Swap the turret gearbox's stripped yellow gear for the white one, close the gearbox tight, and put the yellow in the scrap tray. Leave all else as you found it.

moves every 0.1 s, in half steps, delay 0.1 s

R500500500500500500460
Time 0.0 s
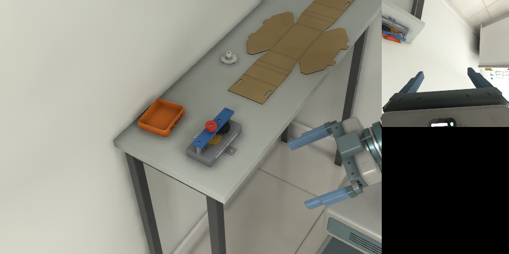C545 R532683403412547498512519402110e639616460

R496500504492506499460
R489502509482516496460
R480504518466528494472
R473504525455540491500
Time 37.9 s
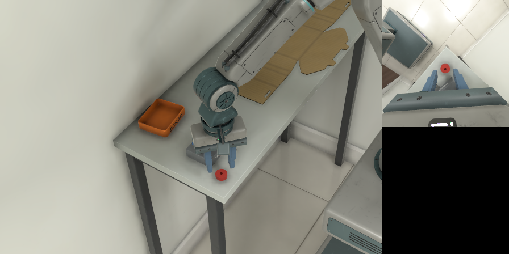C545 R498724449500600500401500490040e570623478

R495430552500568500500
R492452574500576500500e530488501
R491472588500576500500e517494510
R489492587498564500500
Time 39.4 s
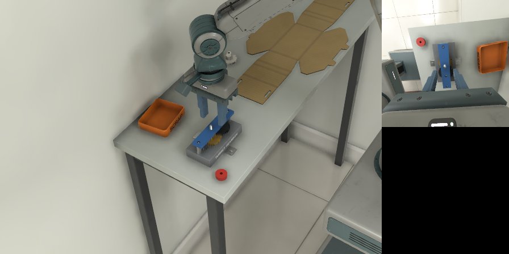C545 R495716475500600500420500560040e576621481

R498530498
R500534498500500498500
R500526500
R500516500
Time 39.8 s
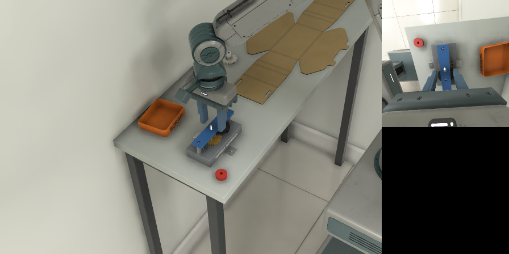C545 R495722474500600500420500560040e573622482

R500508500
hold
hold
R500500500500500500461
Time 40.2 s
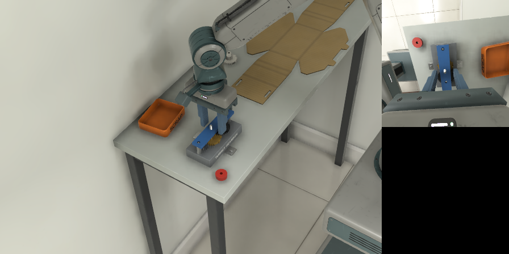C545 R495723474500600500420500560040e572623482

hold
hold
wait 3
R500482500
R500464500
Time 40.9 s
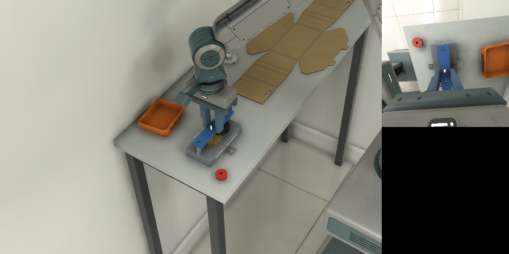C545 R495722474500600500420500560025e573622482

R504454498
R512456497
R533468491
R556482486
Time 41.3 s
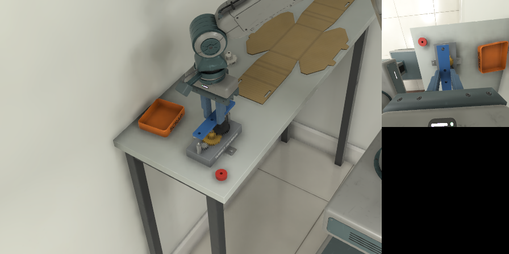C545 R498713474500600500420500560025e579619478

R571502479
R571522477
R560552482
R546574487
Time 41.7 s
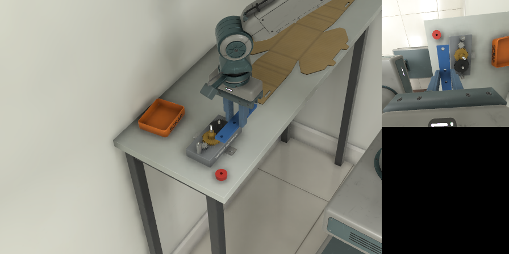C545 R511718469500600500420500559025e588615471

R527582493
R514574497
R506556499
R502540500
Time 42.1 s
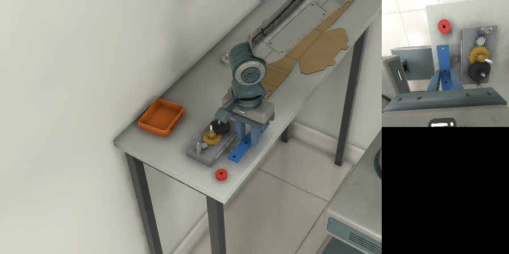C545 R515733468501600500420501559025e582617475

R500524500
R500516500
R500508500
hold
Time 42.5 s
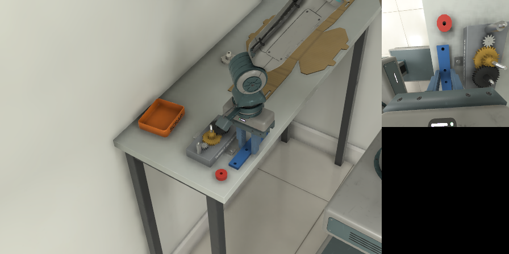C545 R515736468500600500420500559025e580618477

hold
R500502500500500500515
R500500500
R500496500
R500492500
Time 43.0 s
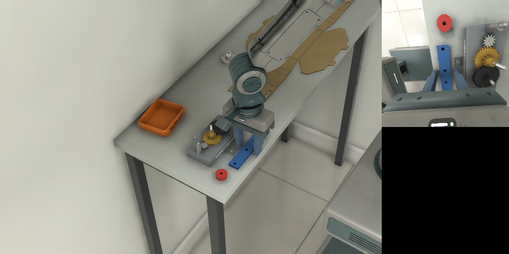C545 R515736468501600500420501559040e580618477

R500478500
R500460500500506502487
R498438502501524508500
R491426505501548514500
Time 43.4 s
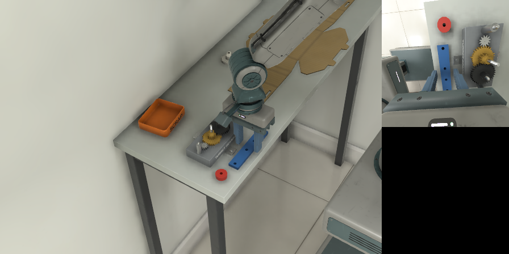C545 R515730468499600500422500562027e586615472

R483422510498570518500
R472430519495586524500
R459446528491590525500
R448462533487586525500
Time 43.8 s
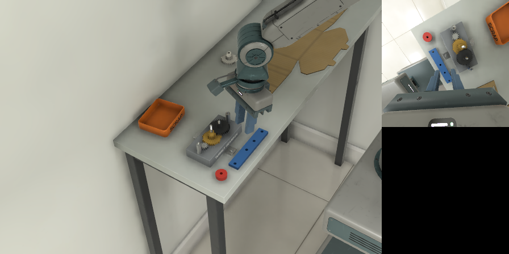C545 R511715471485599502463492593027e596612462

R444484536488574523500
R448500535488560519500
R461512526493538511500
R474516517495518506500
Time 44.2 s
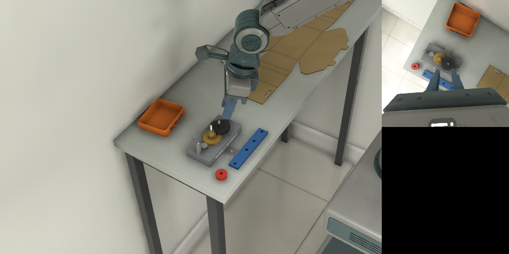C545 R500712478473596504512499599027e592613466

R487514507
R496508504
R500504500
hold
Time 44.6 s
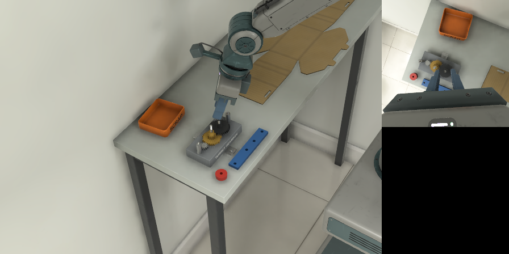C545 R498715480471596505516500599027e590614468

hold
hold
hold
R498520500
R496542500
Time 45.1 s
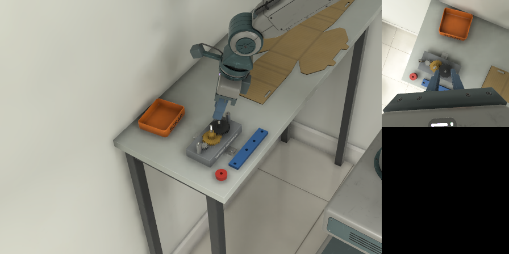C545 R498716480471596505516500599027e590614468

R498550498
R500542498
R502526500
R500514500
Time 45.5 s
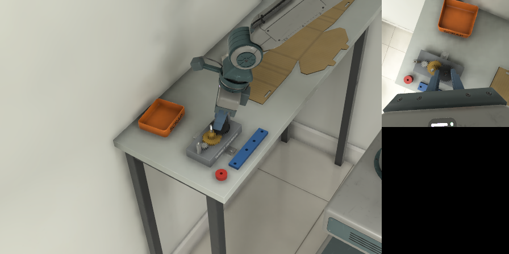C545 R497725479471596505516500599027e585616472

hold
R500502500
hold
R500500502500502500473
hold
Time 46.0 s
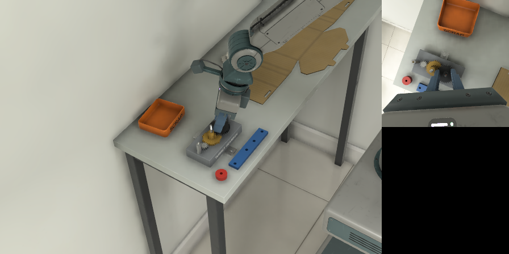C545 R497726479471596505516500599026e584616472

R500500500500500500500
hold
hold
hold
R500480500
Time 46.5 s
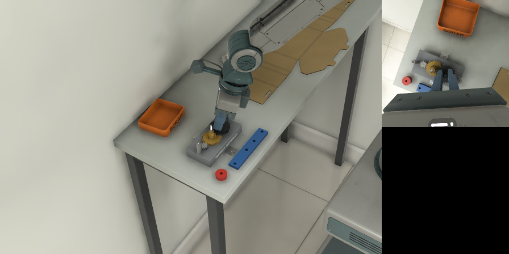C545 R497726479471596505516500599013e584616472

R500460500
R502444500
R504444502
R516454516500504500500
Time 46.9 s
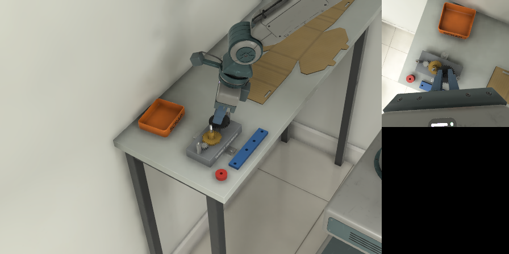C545 R498717480471596505516500599013e590614468

R533468532500508500500
R555486550500514500500
R568504561500520500500
R566530559500524500500
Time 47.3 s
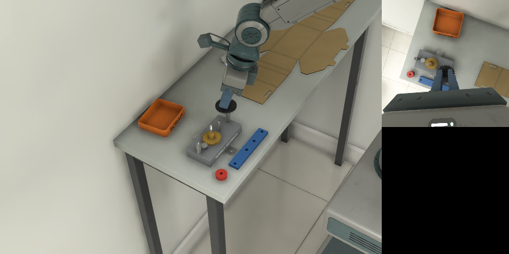C545 R506712487472596507523500597013e598612462

R553552548500524500500
R535570532500520498500
R520574520500514500500
R507562509
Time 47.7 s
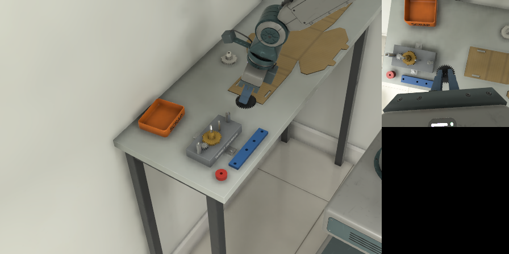C545 R516723496473596511538500593013e596613466

R502544502500502500500
R500528500
R500518500
R502510498
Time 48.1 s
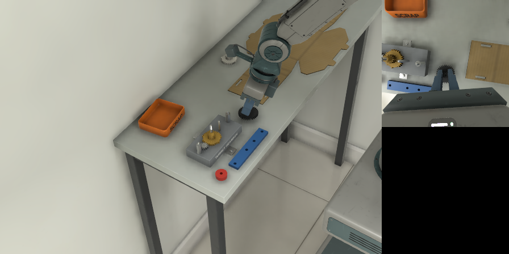C545 R516732496473596511540500592013e592614470

hold
hold
R500504500
R500504500500500500514
R500502500
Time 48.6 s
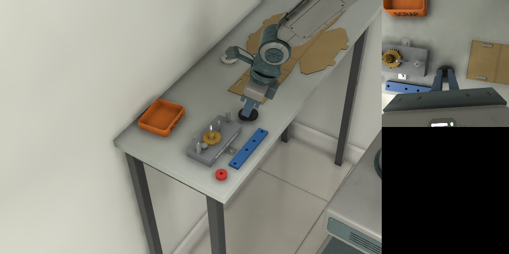C545 R516732496473596511540500592013e592614470

R500500500
R500496500
R500492500
R500478500
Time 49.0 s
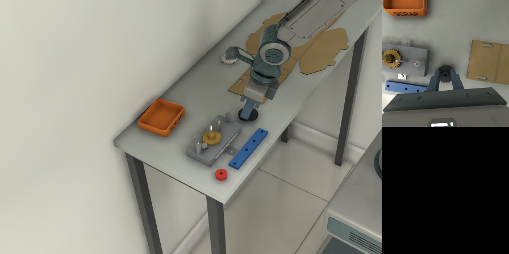C545 R516732496473596512540500592027e592614470

R500460500
R495438493500496502500
R484426484502492504500
R467428466501486508500
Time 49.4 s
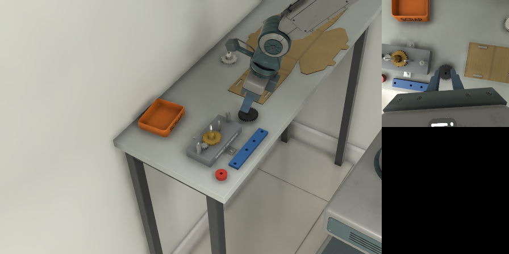C545 R515722495472595511538500592027e598612463

R451442449503480512500
R435464433504476517500
R426482424504476517500
R429498428504482515500
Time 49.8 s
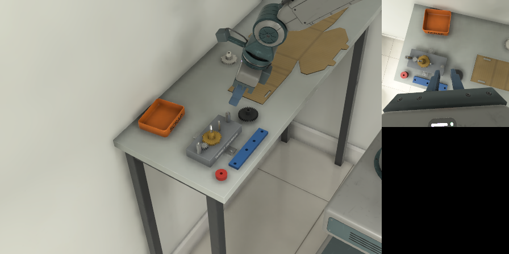C545 R505712484462592509525501597027e599612460

R442506440503486510500
R462514460501492506500
R476516477
R491514491
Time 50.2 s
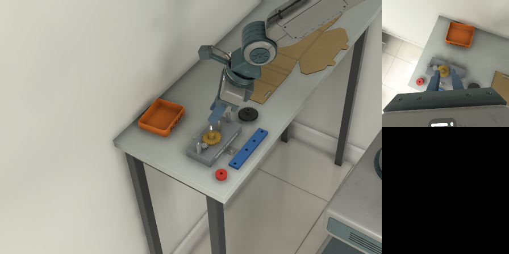C545 R494714474456589507517500599027e593613463

R496508496
Re499502508
hold
hold
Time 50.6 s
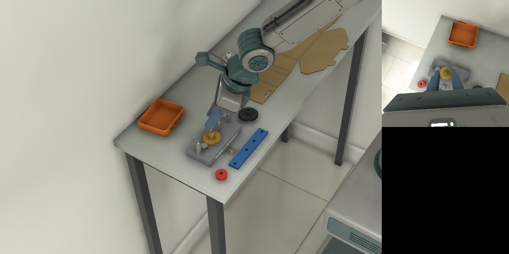C545 R493715473456589507517500599027e592613465

hold
hold
hold
R498520500
R496540498
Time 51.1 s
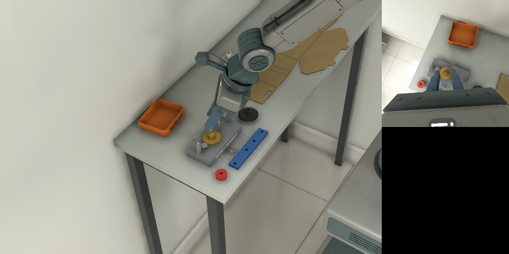C545 R493715473455589507517500599027e591613465

R498546498
R500536498
R502522500
R500512502
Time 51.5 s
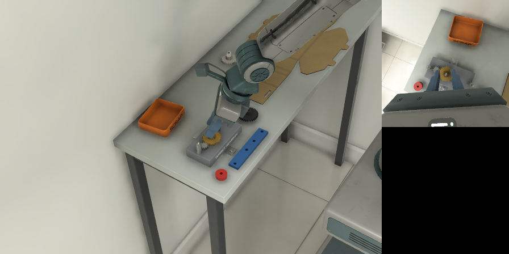C545 R493724472456589507517500599027e586615468

hold
hold
R500500500
R500500500500500500473
hold
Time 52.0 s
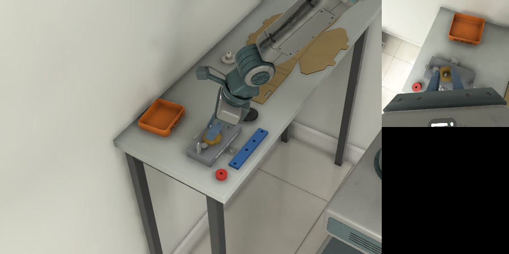C545 R492725472456589507517500599027e586615468

hold
hold
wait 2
R500482500
R500462500
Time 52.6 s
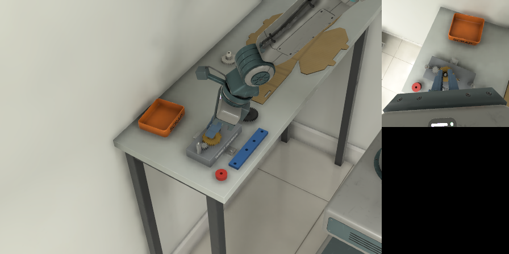C545 R492724473456589507517500599012e587615468

R500442500
R500436500
R499442506
R498456520
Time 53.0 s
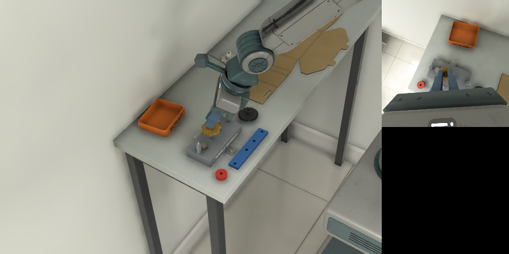C545 R492713473455589507517500599012e594613464

R497474546500504500500
R497484570500508500500
R494492594500516500500
R492500610500520500500
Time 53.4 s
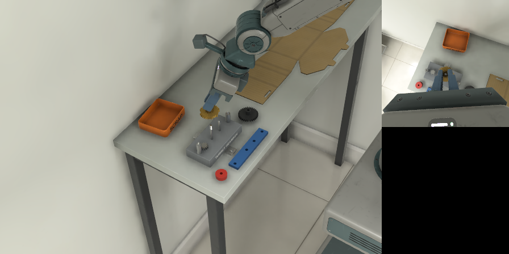C545 R492707483456589509520500598012e594613466

R494512614500522500500
R495526606500522500500
R495550586500522500500
R497570564502518500500
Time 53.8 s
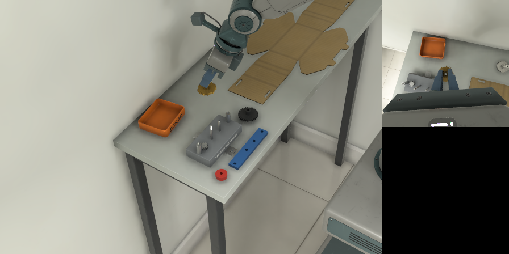C545 R491711505458589515535501594012e588616475

R498578538502514502500
R500574518
R501558506500504500500
R500540502
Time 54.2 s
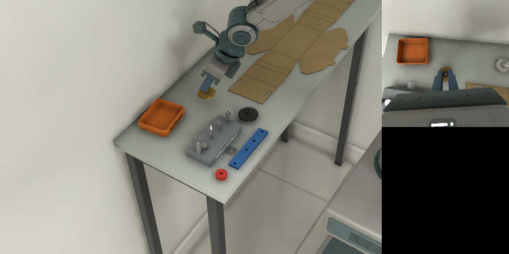C545 R491727513459589519543500590012e580619481

R500526498
R500518498
R500508500
hold
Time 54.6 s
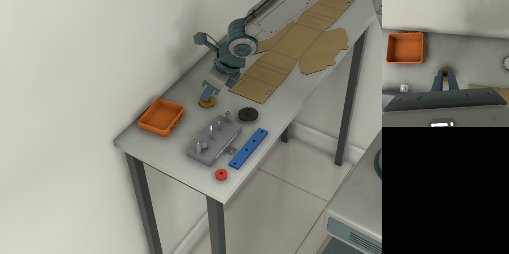C545 R491731513459589519543500590012e578620481

hold
R500502500500500500515
R500500500
R500498500
R500492500
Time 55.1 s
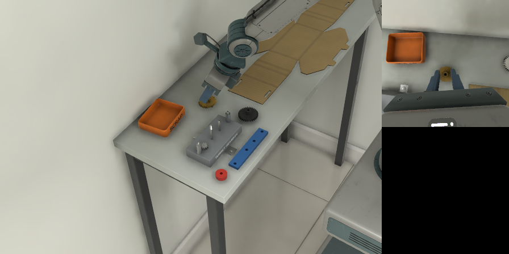C545 R491731513459589519543500590027e578620481

R500480500
R502466504
R506458517500506498500
R514458536498516498500
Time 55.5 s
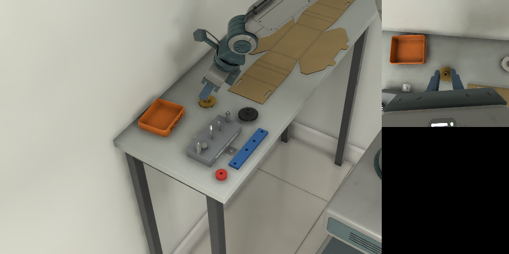C545 R491727513459589520543500590027e581619480

R522468561494536495500e512496503
R531478584495558493500e497502506
R536490600497576494500e479508504
R539496605498584496500
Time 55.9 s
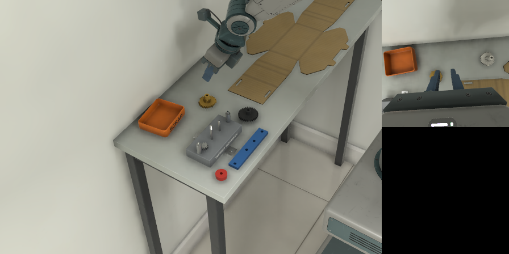C545 R496721527469591528568501573027e581619481

R541500607504584500500
R537502603508578501500
R531506586508560503500
R527510569506538503500
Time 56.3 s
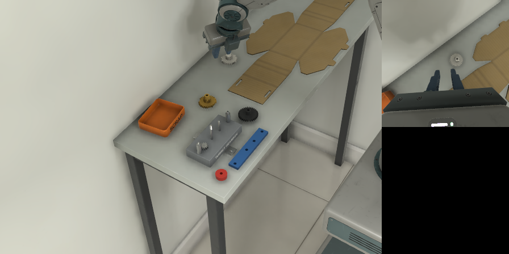C545 R504721548490590542597500525027e574622483

R519512548504518500500
R511512527502506500500
R503510512
R502508504
